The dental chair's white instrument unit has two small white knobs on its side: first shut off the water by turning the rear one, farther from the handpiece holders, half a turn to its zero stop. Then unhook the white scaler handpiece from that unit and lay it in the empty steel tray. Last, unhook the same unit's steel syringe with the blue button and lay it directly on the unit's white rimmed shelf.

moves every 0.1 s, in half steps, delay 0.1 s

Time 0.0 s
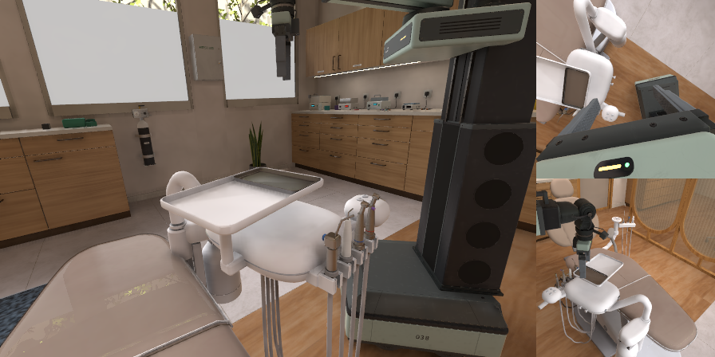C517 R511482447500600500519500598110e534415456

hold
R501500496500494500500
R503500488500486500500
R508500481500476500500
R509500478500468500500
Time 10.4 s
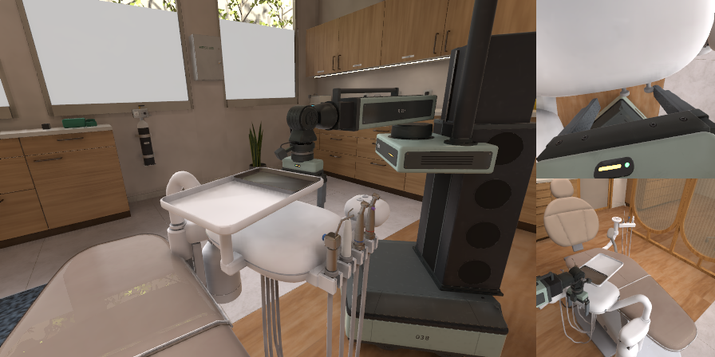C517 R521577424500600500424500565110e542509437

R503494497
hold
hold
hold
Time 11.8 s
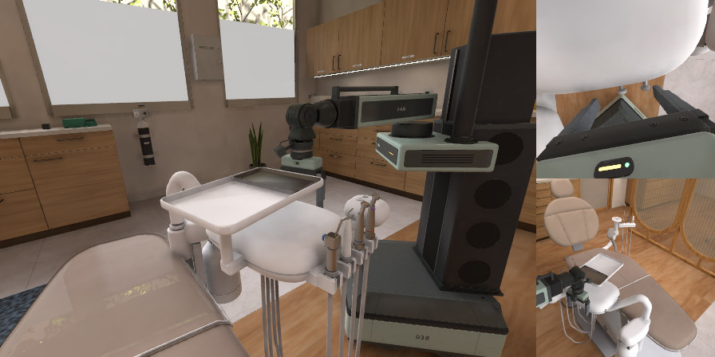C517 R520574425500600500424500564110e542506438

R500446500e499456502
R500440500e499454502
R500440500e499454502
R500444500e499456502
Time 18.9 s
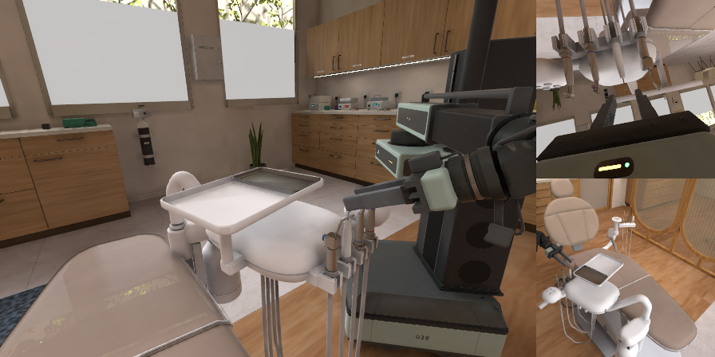C517 R534543356429539559436499423040e589517340

R500548500e500544500
R500550500e499544502
R500550500e499544502
R500550500e499544502
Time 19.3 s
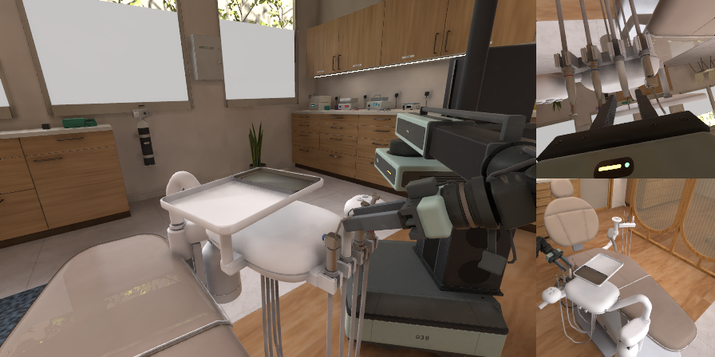C517 R534555356429539559436500424040e589530340

R500548500e500544500
R500542500e500544500
R500534500e502542499
R500524500e502530501
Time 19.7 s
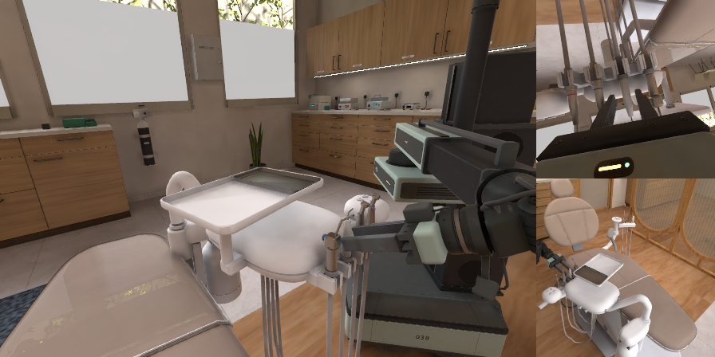C517 R534563356429538559436500424040e589537340

R499512502e500514500
hold
R500500500
hold
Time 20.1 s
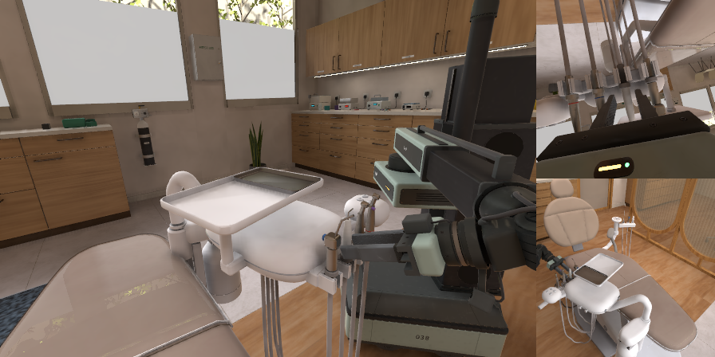C517 R534566356429537560436500423040e589541340

hold
R493500504
R485500508
R485500508
R490500505501500498500
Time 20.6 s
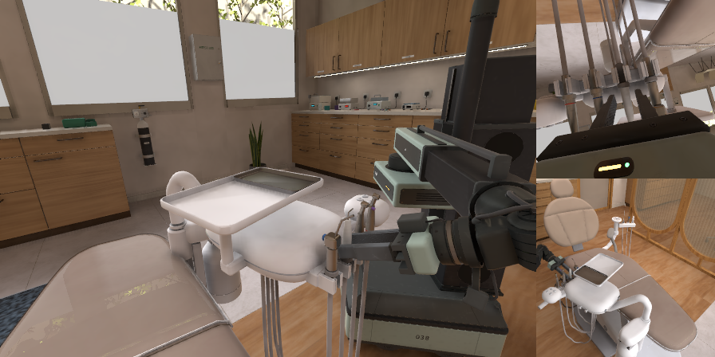C517 R531566357429537560436500424040e587541341

hold
R498500499
R500500500500500500460
R500500500
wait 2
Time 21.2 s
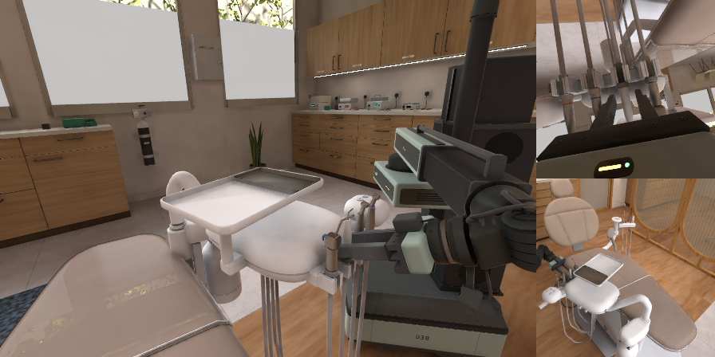C517 R531566358429538560435500424040e587541341

hold
hold
hold
hold
R500498500
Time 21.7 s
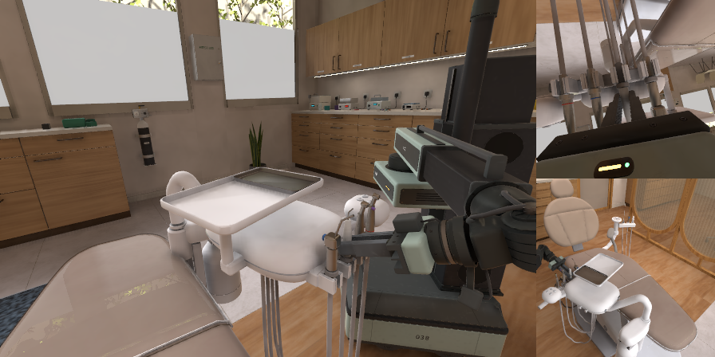C517 R531566357429538560435500424017e587541341

R500492500e502494501
R500484500e501484502
R500476500e501476502
R500470500e501470502
R500460500e502462501
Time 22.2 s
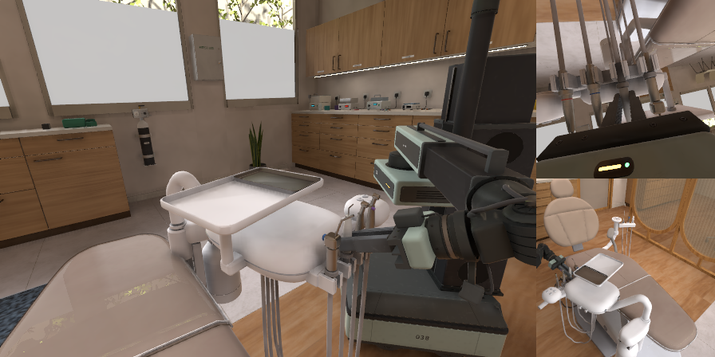C517 R531564357429538560435500424017e587538341

R500452500e502456501
R500446500e502454501
R500442500e504456499
R500444500e504456501
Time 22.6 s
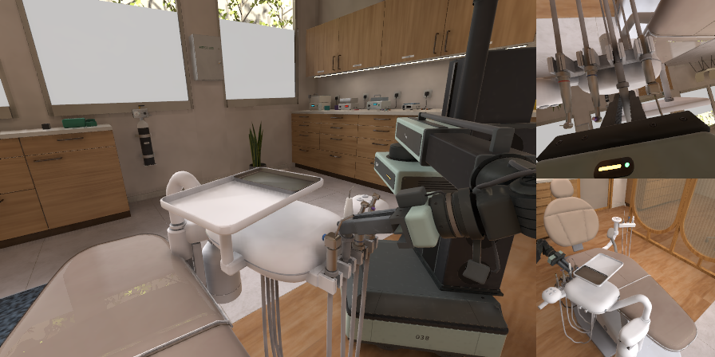C517 R531553357429537560435500424017e587527340

R500448500e502456501
R500448500e502456501
R500448500e501456502
R500450500e501456502
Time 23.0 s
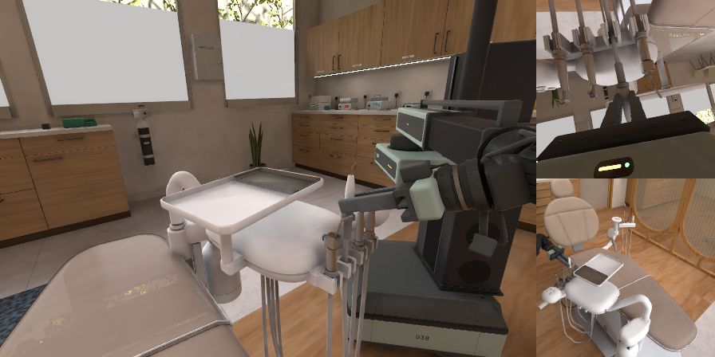C517 R531543357429536560435500424017e587519340

R499450502e501456502
R499450502e501456502
R500450500e502456501
R500450500e502456501
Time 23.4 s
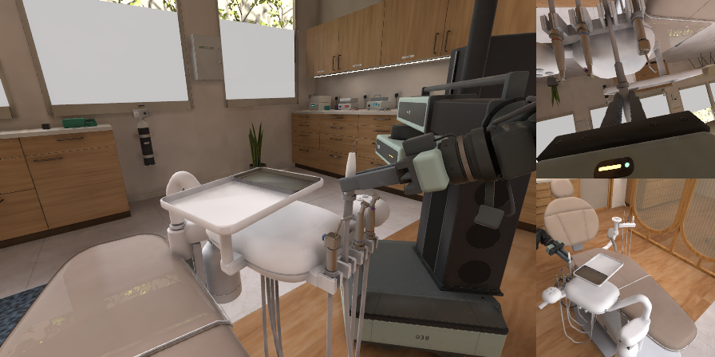C517 R531534358429536560435500424017e587509340

R500450500e502456501
R500448500e502456501
R500448500e502456501
R500448500e502456501
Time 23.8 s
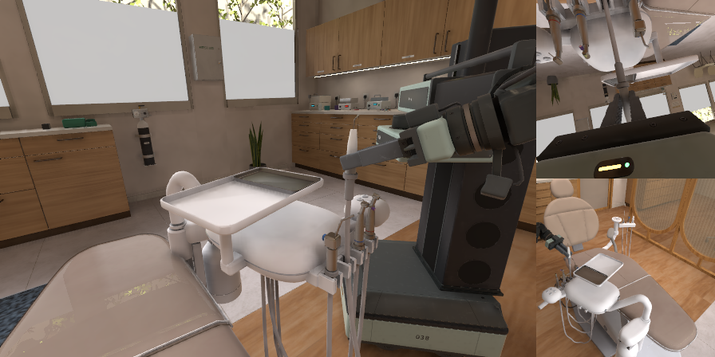C517 R531522357429536560435500424017e587497340

R500450500e502456501
R500450500e502456501
R500448500e502456501
R500450500e502456501
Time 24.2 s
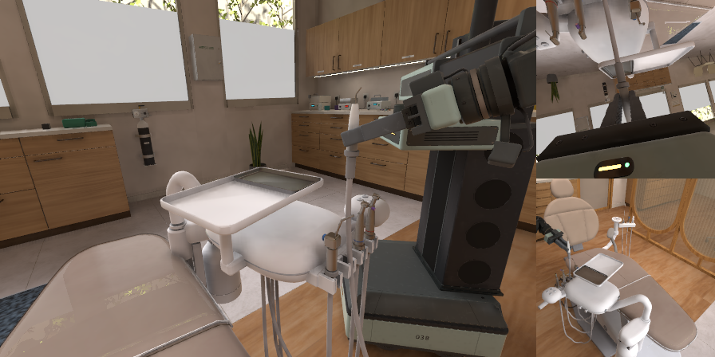C517 R531513357429536560435500424017e587489340

R500450500e502456501
R500448500e501456502
R500450500e501456502
R499450502e501456502
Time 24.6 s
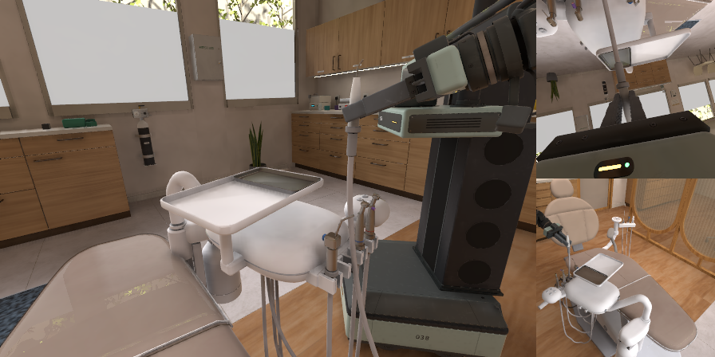C517 R531502357429536560435500424017e587477340

R499448502e501456502
R500448500e502456501
R500452500e502456501
R500458500e501456502
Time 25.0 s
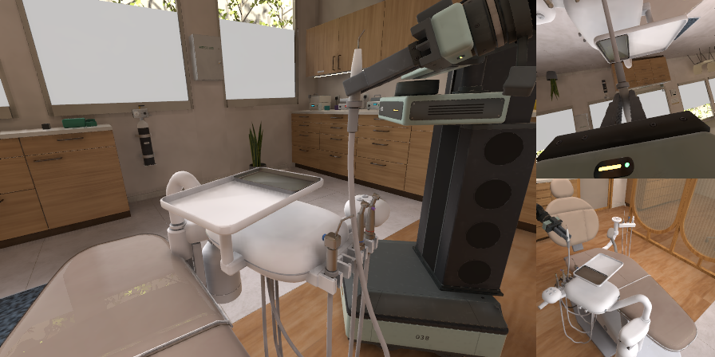C517 R531492357429536560435500424017e587467340

R500466500e499458504
R500474500e501472502
R500484500e501484502
R500492500
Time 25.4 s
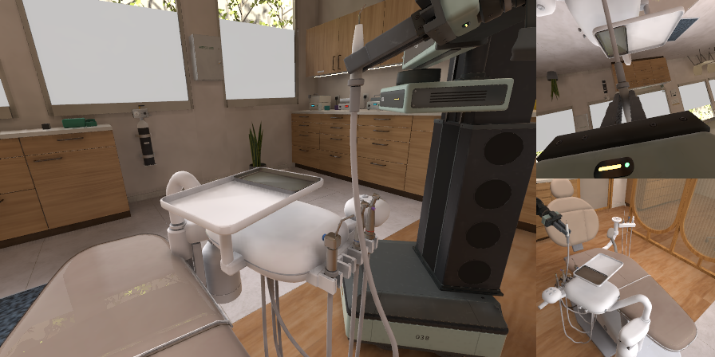C517 R531486357429538560435500424017e587461341

hold
hold
hold
hold
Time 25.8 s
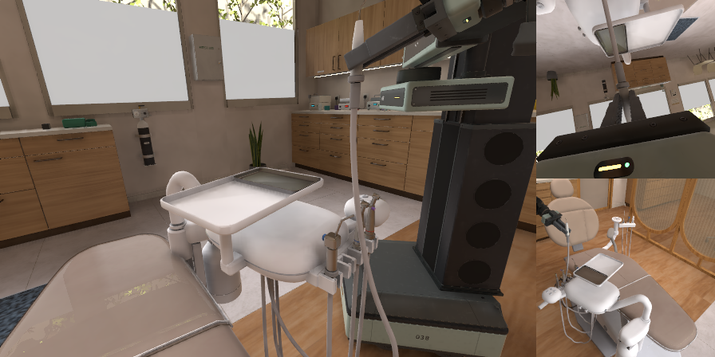C517 R531485357429537560435500424017e587460341

hold
hold
hold
hold
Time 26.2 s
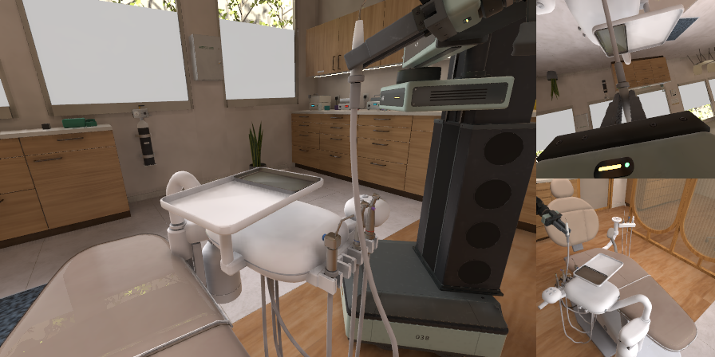C517 R531485357429537560435500424017e587460341

hold
R488516513498502491500
R474536526496502480500
R463552535494504471500
R461560539491506466500
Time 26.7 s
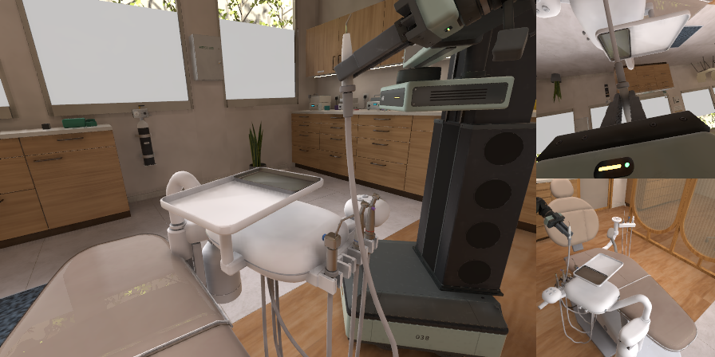C517 R526492362436547560435507425017e579460345

R463562541489506466500
R465560540487506465500
R470560539485506466500
R475558536483504466500
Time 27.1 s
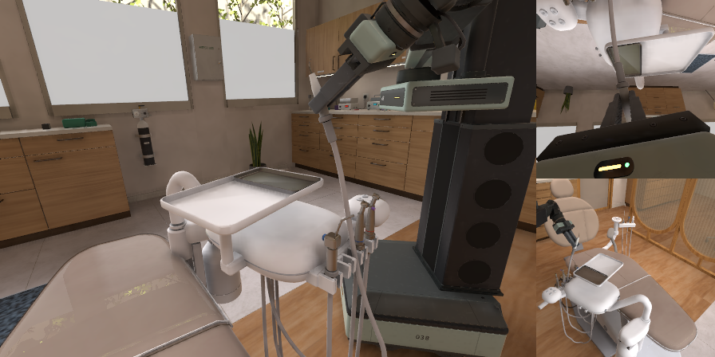C517 R518505371453566558434517427017e562460354

R478552533483504466500
R480550532482504468500
R483546530480506469500
R486542527479506471500
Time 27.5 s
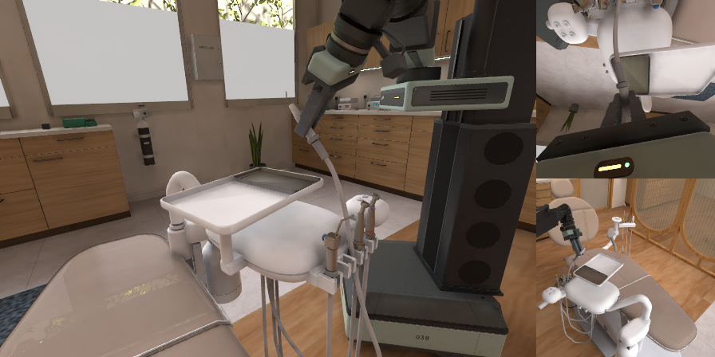C517 R515514377470581551436522426017e551460362

R484538525478504470500
R487534521477504472500
R488530519475504472500
R489524517474506474500
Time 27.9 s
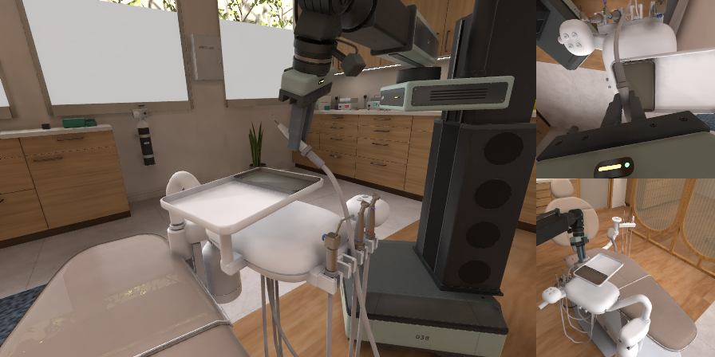C517 R511523382492594534439523424017e533460378

R489520516474506476500
R488514513473504477500
R486508511471506479500
R486502511469506478500
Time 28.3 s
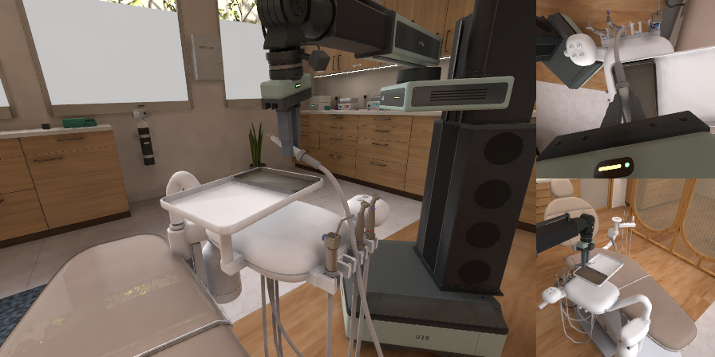C517 R509526385510598515439518423017e521460392

R486498511468506480500
R485494508468506482500
R481488507467508484500
R481484509469508486500
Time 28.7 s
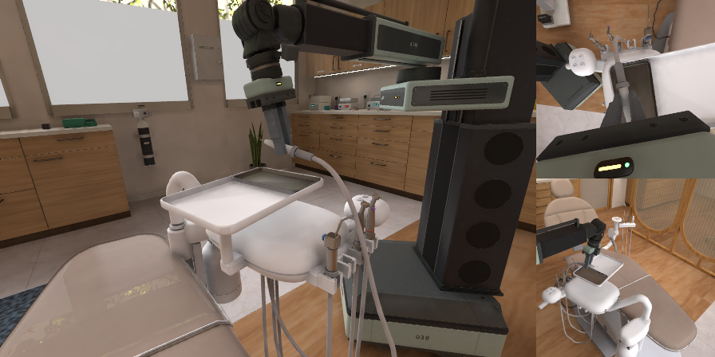C517 R505525387523597490437507423017e510460408

R483484508474506488500
R488486505481504492500
R493492502488502497500
hold
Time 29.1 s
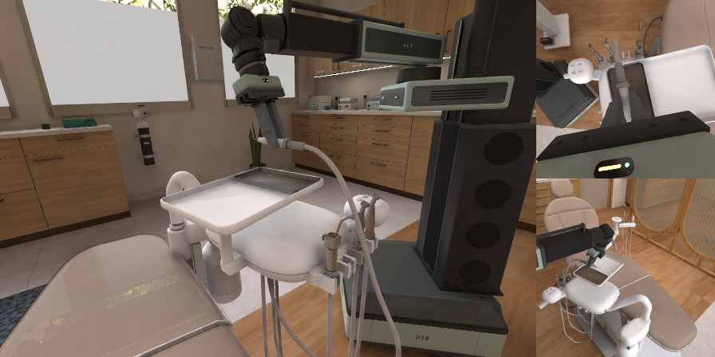C517 R503522388528593476435500424017e506460417

hold
hold
hold
hold
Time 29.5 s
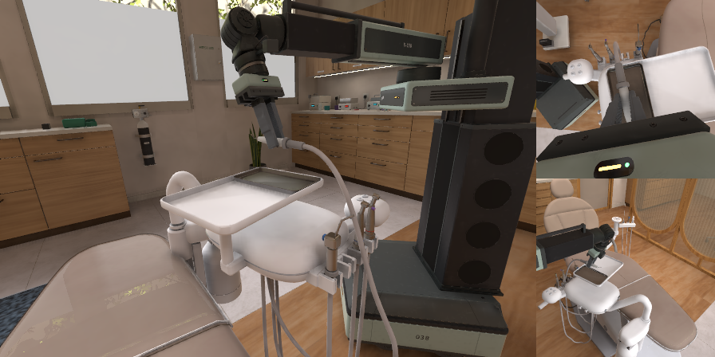C517 R503522388528593475435499424017e506460417

hold
hold
hold
hold
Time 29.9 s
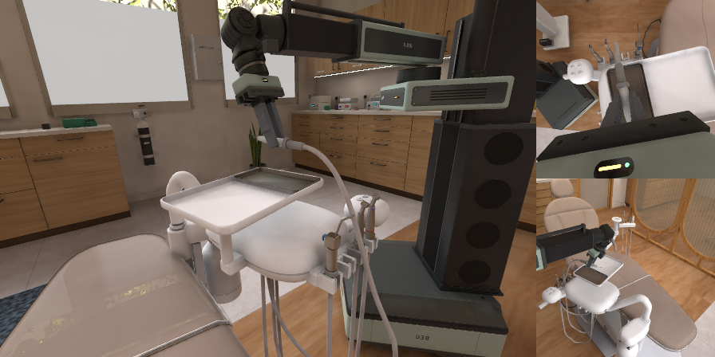C517 R503522388528593475435499424017e506460417

hold
R500502500
R500514500e496516501
R500532500e498532499
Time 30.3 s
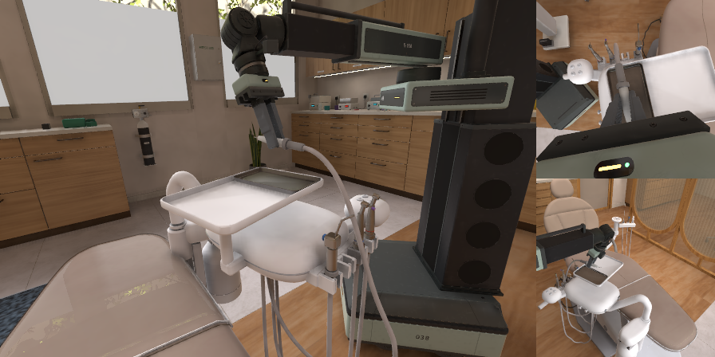C517 R503523388528593475435499424017e506461417

R500546500e501542498
R500554500e501546496
R500552500e501546496
R500546500499500498500e498544499
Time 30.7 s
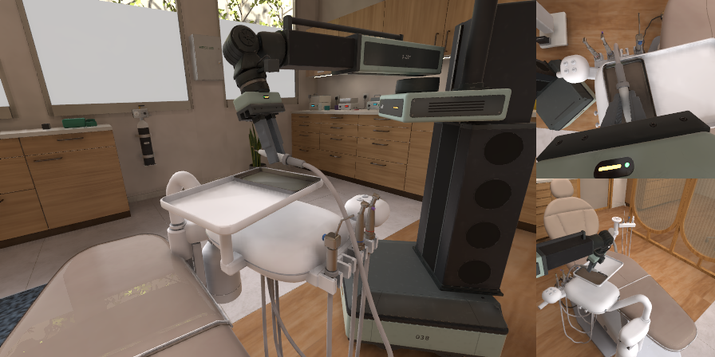C517 R503532388527593476435499424017e506468417

R500534500e493536502
hold
hold
hold
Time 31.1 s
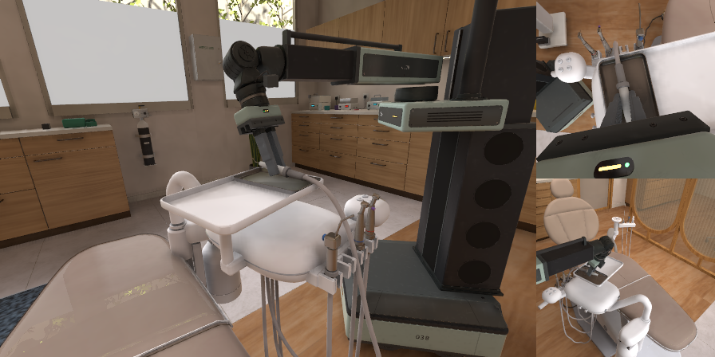C517 R503538388528593475435500424017e505476417

hold
hold
hold
R500502500
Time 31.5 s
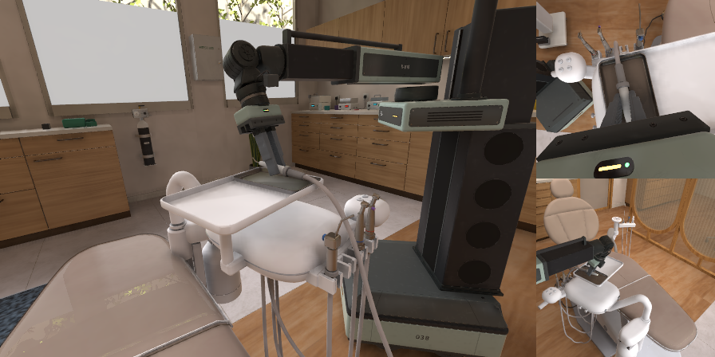C517 R503538388528593475435500424017e505476417

R500510500e500512500
R500518500e500518500
R500516500e500516500
hold
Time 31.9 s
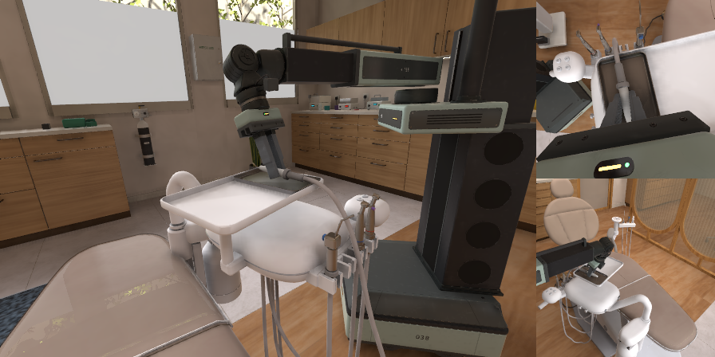C517 R503540388529593475435500424017e505478417

hold
hold
hold
hold
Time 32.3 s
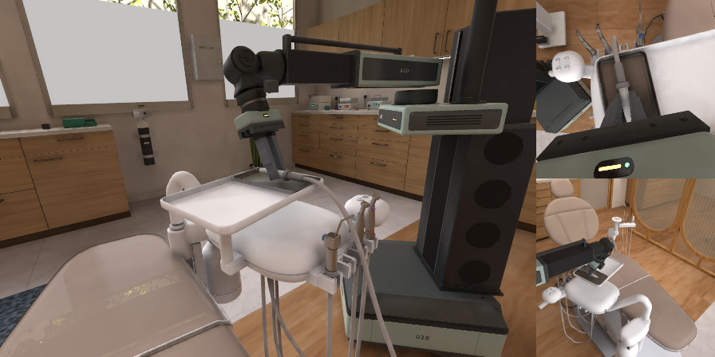C517 R503540388528593475435500424017e505478417

hold
R500500500500500500524
hold
hold
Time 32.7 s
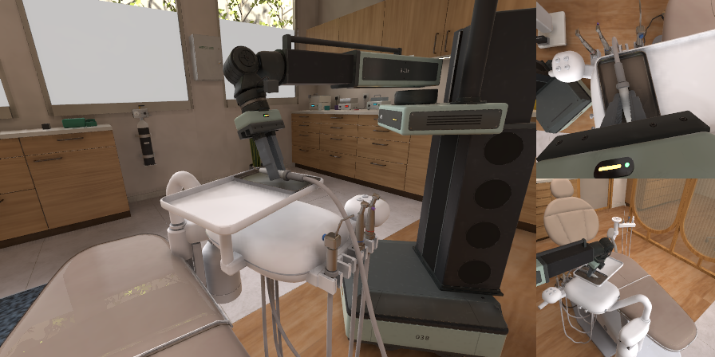C517 R503540388528593475435500424017e505478417

hold
hold
hold
hold
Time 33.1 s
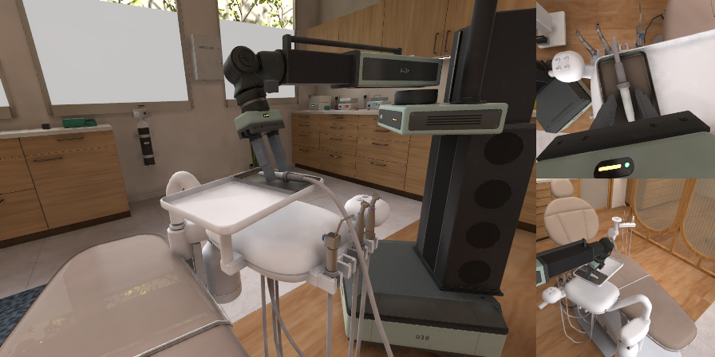C517 R503540388528593475435500424041e505478417

hold
hold
R500498500
R500486500e500486500
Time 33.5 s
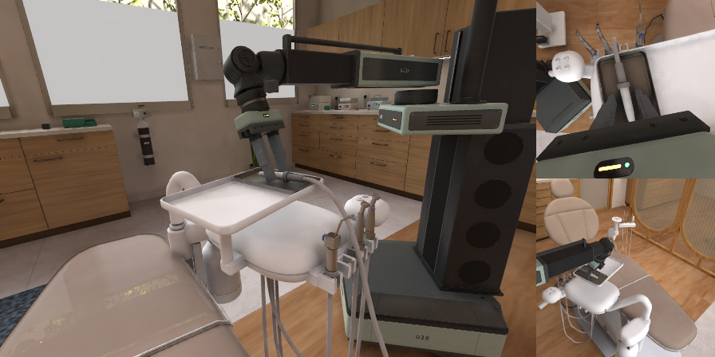C517 R503540388528593475435500424041e505478417

R500468500e500470500
R500452500e498458501
R500446500e497454503
R500446500e497454503
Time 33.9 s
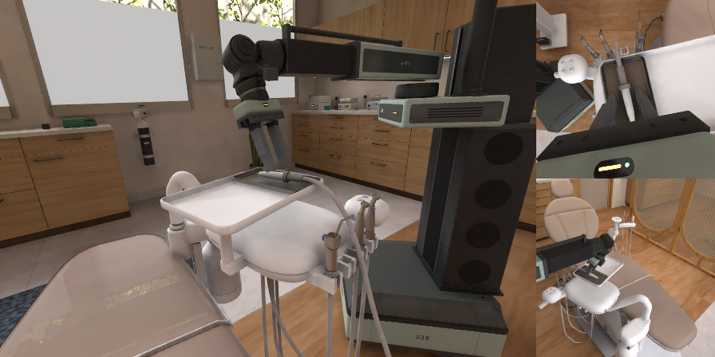C517 R503533388529592475435500424041e505473417

R500454500e502456499
R500468500e505466497
hold
hold
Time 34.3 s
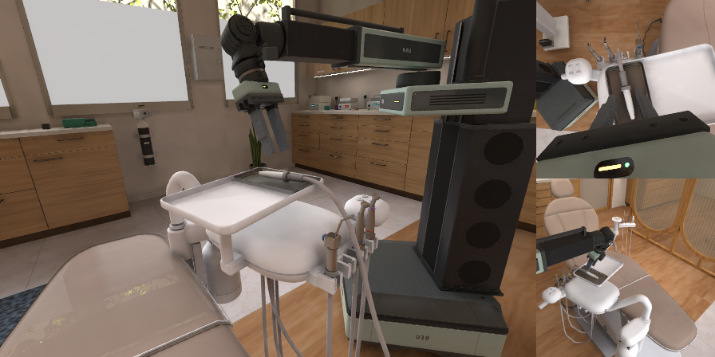C517 R503525388528593475435500424041e505463417

hold
hold
R506506495510498503506
R510512486519498506500
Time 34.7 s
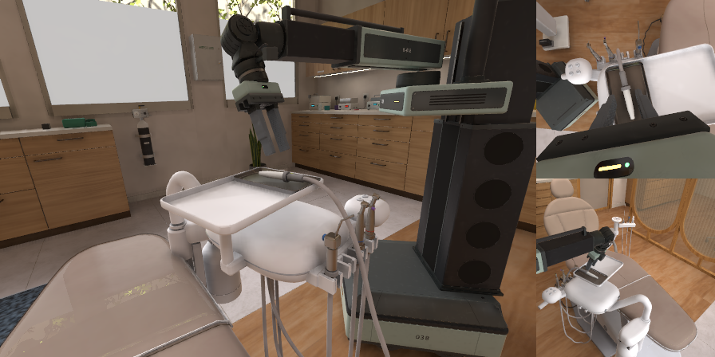C517 R503526388528593478435501424041e506463415

R514516479528496510500
R515516477531496514500
R514512475533496516500
R514506475532496518500
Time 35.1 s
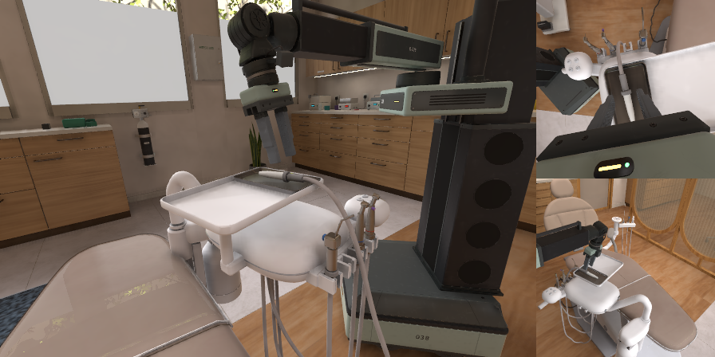C517 R506529383520598499436512424047e513463398

R512502472532496520500
R511496470531496522500
R512492468529496523500
R512486468526498524500
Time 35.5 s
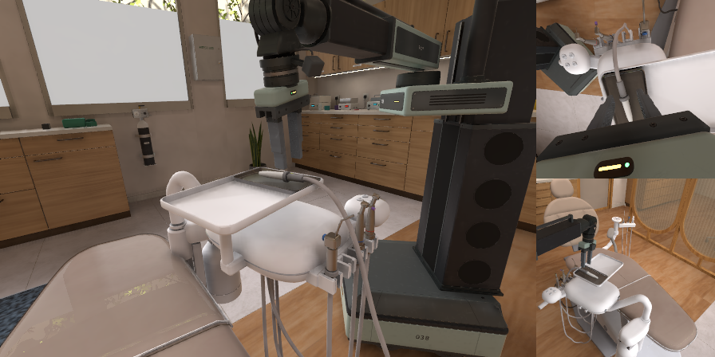C517 R508529378506598520436519425047e520463384

R513482464526498526500
R513476462525498528500
R516472459523498528500
R517468457521498529500
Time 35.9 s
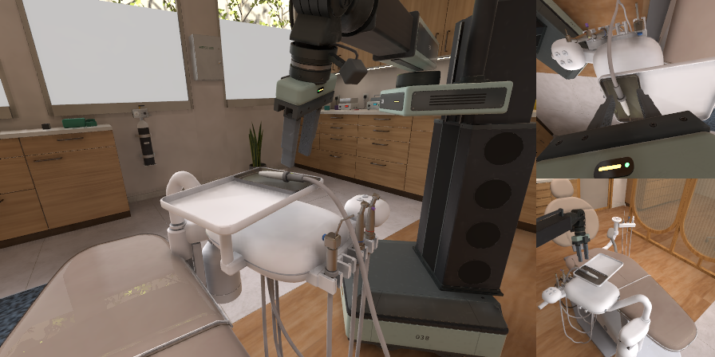C517 R512524368485591539433520429047e537463362

R517464455520498531500
R522460452519496533500
R526458449517496534500
R527454450515496534500
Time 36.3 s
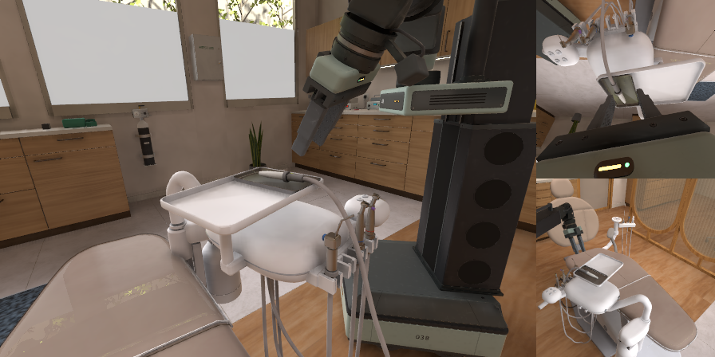C517 R515517360466580549431515429047e549463349

R530450448513498533500
R532448447511498534500
R530456455506496529500
R522466469504496520500
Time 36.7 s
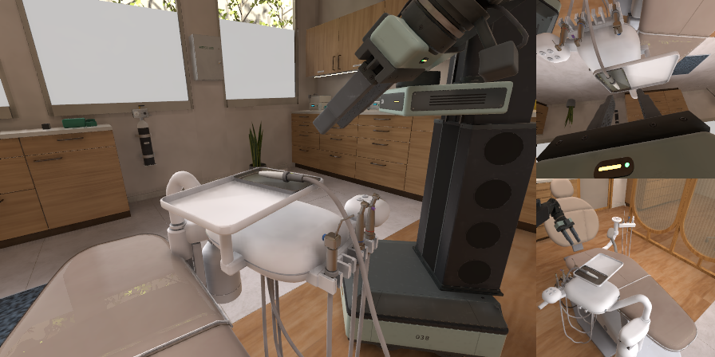C517 R522507348447565555430503429047e566463335

R511480484
R504492495501500502500
R500498500
hold
